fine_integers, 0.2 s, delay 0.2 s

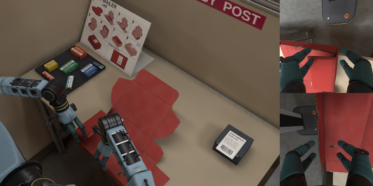R 369 -119 901, -9 5 -99, 99 -4 -9, 56, tips 19 -36 131, 19 36 131, -19 36 131, -19 -37 131. L 360 75 891, -1 -34 -94, 4 94 -34, 76, tips 18 46 131, 19 -46 131, -19 -44 131, -19 45 131. Base. Camera 44 -576 1919, 48 44 -76, 67 -74 0
36925,-11857,90091,-21966,-21047,461,5565,1853,-3600,13122,1857,3585,13085,-1857,3602,13118,-1857,-3682,13111,35995,7537,89148,-664,-30872,5461,7563,1844,4604,13115,1857,-4578,13126,-1857,-4409,13083,-1857,4541,13115,0,0,0

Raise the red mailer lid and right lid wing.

39287,-16306,92790,-20772,-19804,-3104,5311,1853,-3500,13122,1857,3385,13085,-1857,3402,13119,-1857,-3437,13116,35823,7854,89137,-654,-30861,5453,7606,1844,4628,13114,1857,-4538,13121,-1857,-4241,13162,-1857,4580,13112,-6,9,0
